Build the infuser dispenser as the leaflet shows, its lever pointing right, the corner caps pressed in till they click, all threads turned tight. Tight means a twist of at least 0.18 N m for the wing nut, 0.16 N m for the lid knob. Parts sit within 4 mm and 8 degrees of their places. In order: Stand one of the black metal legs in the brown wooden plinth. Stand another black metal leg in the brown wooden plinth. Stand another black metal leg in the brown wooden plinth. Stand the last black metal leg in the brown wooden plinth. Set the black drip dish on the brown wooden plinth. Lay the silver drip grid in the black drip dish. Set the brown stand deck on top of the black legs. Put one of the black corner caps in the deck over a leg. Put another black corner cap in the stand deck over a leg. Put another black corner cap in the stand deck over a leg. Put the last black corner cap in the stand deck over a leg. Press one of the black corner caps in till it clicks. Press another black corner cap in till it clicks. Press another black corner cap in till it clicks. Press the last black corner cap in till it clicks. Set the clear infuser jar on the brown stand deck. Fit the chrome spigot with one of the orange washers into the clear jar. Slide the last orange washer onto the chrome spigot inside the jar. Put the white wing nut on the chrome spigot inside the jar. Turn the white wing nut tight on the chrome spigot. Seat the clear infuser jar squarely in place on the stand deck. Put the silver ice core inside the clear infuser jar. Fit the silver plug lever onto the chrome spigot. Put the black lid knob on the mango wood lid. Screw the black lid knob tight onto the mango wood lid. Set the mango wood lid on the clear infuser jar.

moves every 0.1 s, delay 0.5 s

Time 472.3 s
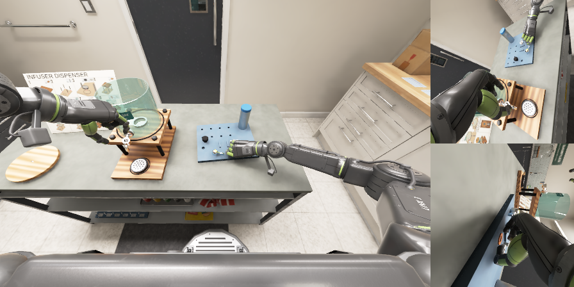C552 R522645359480564574403499474019t516523606i517571608m506544574r490540566l479539560e605584285 L422579324488598513429500430027t515482625i516424625m506456574r490460566l479461560e363553249 E500552

Rt501502499i501496498m500500498r500500498l500500498
Rt501502499i501495498m500500497r500500497
Rm500500497l501500497
Rm500500497r500500497
Rt501501500m500500497r500500497l501501497
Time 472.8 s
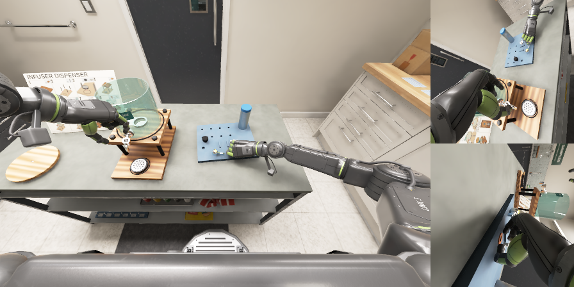C552 R522645359480564574403499474015t516526606i517568608m506544574r490540566l479539560e605584285 L422579324488598513429500430027t515482625i516424625m506456574r490460566l479461560e363553249 E500552

Rt501501500i500496500m500500497r500500497
R503502498m500500497r500500497l500500498
R503498498t501501500m500500497l500500498
R503491499t501502500i501496499m500500497r500501498e503489504
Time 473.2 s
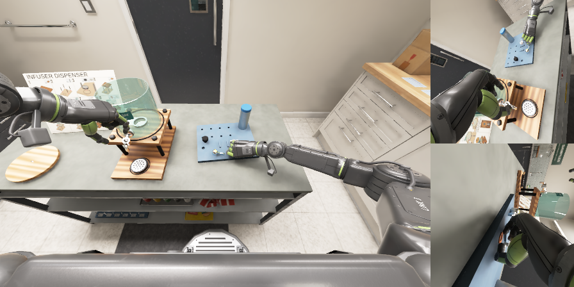C552 R522645359480564574403499474012t516528605i518566606m506544570r490540563l479539557e605584285 L422579324488598513429500430027t515482625i516424625m506456574r490460566l479461560e363553248 E500552

R502481499m500501498l500501498e505482505
R500476499i501497500l500501499e506479505
R500483499t499501500m500500501r499501500l500501500
Ri500497499m500499502r499501501l500500501
Rm500499502l500499502
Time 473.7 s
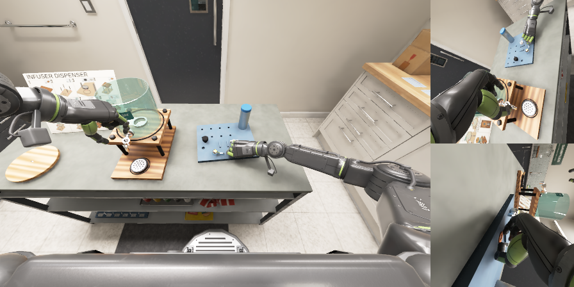C552 R522645359480565574403500474010t517529605i518565607m506544566r490540559l479540554e606582285 L422579324488598513429500430027t515482625i516424625m506456574r490460566l479461560e363553248 E500552

R501499499t500501499m500500502r500500501
hold
hold
Re500500500 Le501507503
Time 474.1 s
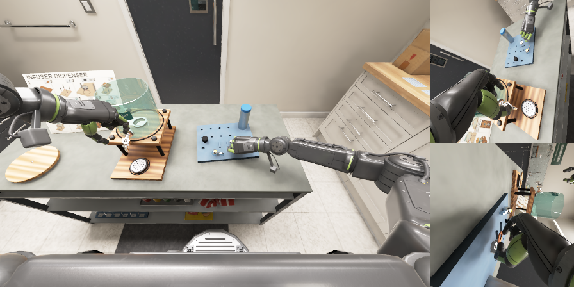C552 R522638359480564574403500474010t518529606i518564608m506544565r490541558l478541553e607576287 L422579324488598513429500430027t515482625i516424625m506456574r490460566l479461560e362552248 E500552

hold
R500499499 L501499499e502513506
Le502516507
Le504520510
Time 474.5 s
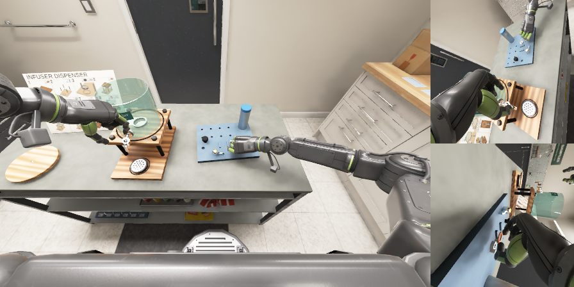C552 R522638359480564574403500474010t517529606i518564608m506544568r490541560l478540554e607576286 L422579324488598513429500430027t515482625i516424625m506456574r490460566l479461560e362552248 E500552

Le505523511
L501499499e507527514
R502493499498501499500 L506501497502503497500e505522504
R505485499495503498500 L512505495503506492500e502516492
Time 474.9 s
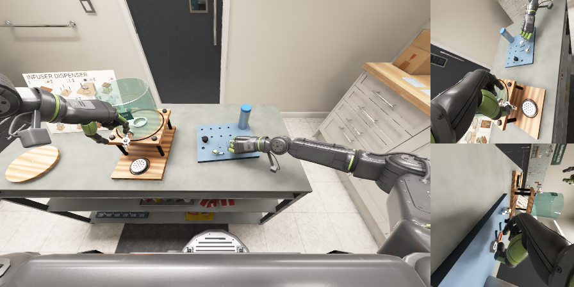C552 R522638359480564574403500474010t517529606i518564608m506544568r490541560l478540554e607576287 L422578324488598513429500430027t515482625i516424625m506456574r490460566l479461560e363557250 E500552

R508476499492505497500 L520509493505510486500e504525485
R511470498489507495500 L526512491507513480500e512546484
R512466499488508494500 L528514490508514478500e521559485
R512466499488509495500 L527515491508514477500
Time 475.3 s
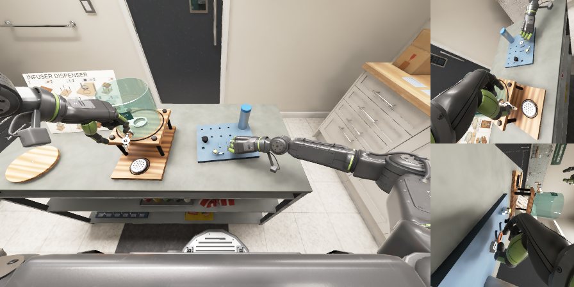C552 R522638358480565573403500474010t517529606i518564608m506544568r490541560l478540554e608574287 L423578324489599513428501430027t515482625i516424625m506456574r490460566l479461560e365567253 E500552

R512465499488509495500 L529514492508514477500
R513465500488508495500 L531515491508514477500
R512466500487508495500 L536516490508513479500
R512466499487508495500 L541517489507513480500e534535489
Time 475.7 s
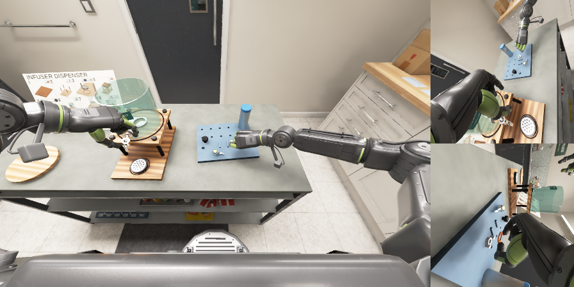C552 R526627358490574566402502482010t517529606i518564608m506544568r490541560l478540554e610562289 L432583322514597521422524443027t515482625i516424625m506456574r490460566l479461560e370584247 E500552

R512466499488508495500 L545515488506511484500e530527492
R512466500488508494500 L547513488504508488500
R512466500488508494500 L549510487503504493500
R512466500488509495500 L550509487501502496500
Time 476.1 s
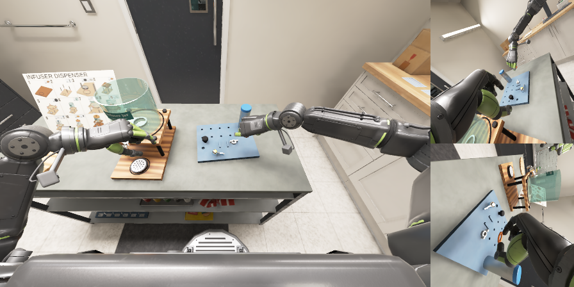C552 R532614358503585552400507493010t517529606i518564608m506544568r490541560l478540554e610553290 L446590318550583525426556464027t515482625i516424625m506456574r490460566l479461560e384606240 E500552

R512467500488509495500 L550508487501501498500
R511466500488508494500e487477508 L549508487501501498500
R512466500488508494500 L548508487501501498500
R512467500488508495500 L548507488501501498500
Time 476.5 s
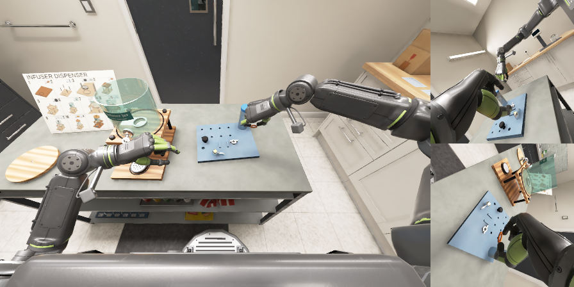C552 R537600357515593534401515503010t517529606i518564608m506544568r490541560l478540554e608545292 L466596314570568523435573478027t515482625i516424625m506456574r490460566l479461560e397616238 E500552

R511467500488508495500 L549507488
R512467500488508494500 L549508488500501499500e538513498
R512467500488508494500 L549509488501501498500
R512468500488508495500 L549509488501501498500e529507500
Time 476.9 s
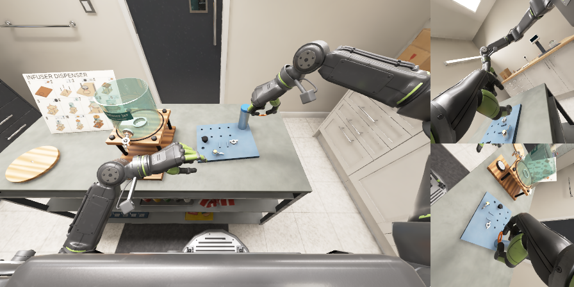C552 R543585357525596515404524512010t517529606i518564608m506544568r490541560l478540554e603536295 L488600309572565522438576481027t515482625i516424625m506456574r490460566l479461560e407622238 E500552

R510471500489508495500 L542507489e515503507
R507477499491506496500 L532505491500500499500e507501510
R503486499495503497500 L518503494500500499500e503501507
L506501497
